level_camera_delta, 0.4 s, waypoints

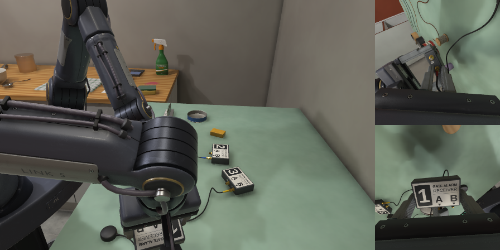R -51 360 311, -13 91 38, -95 -1 -31, 84. L -63 349 343, 28 41 -87, 37 79 49, 15. Camera 467, 0 46 89, 100 -1 0

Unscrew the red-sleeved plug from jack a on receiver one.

R500500500500500500488 L500500500500500500485
